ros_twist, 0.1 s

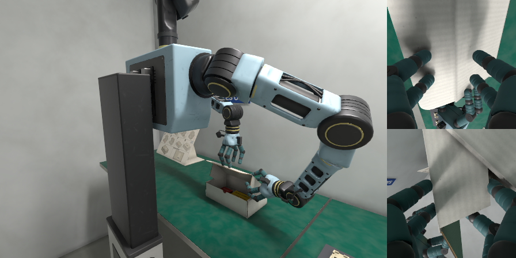R 371 -123 955, 23 94 -25, -74 1 -67, 62, tips 18 -30 130, 19 48 131, -19 19 129, -19 -25 130. L 344 -29 1028, 0 0 -100, 100 0 0, 50, tips 19 34 131, 19 -33 131, -19 -32 130, -19 34 131. Base. Camera -303 -573 1337, 61 77 -19, 78 -62 -2

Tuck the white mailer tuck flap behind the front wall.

right_twist: {linear: {x: 0.000, y: 0.000, z: 0.000}, angular: {x: 0.00, y: 0.00, z: 0.00}}
right_gripper: {position: 0.047}
right_thumb: {thumb_x: 0.000, thumb_y: 0.000, thumb_z: 0.000}
right_index: {index_x: 0.000, index_y: 0.000, index_z: 0.000}
right_middle: {middle_x: 0.000, middle_y: 0.000, middle_z: 0.000}
right_ring: {ring_x: 0.000, ring_y: 0.000, ring_z: 0.000}
left_twist: {linear: {x: 0.018, y: 0.003, z: -0.063}, angular: {x: 0.06, y: -0.44, z: 0.00}}
left_gripper: {position: 0.052}
left_thumb: {thumb_x: 0.000, thumb_y: 0.000, thumb_z: 0.000}
left_index: {index_x: 0.000, index_y: 0.000, index_z: 0.000}
left_middle: {middle_x: 0.000, middle_y: -0.019, middle_z: 0.006}
left_ring: {ring_x: 0.000, ring_y: 0.000, ring_z: 0.000}
cmd_vel: {linear: {x: 0.000, y: 0.000}, angular: {z: 0.00}}
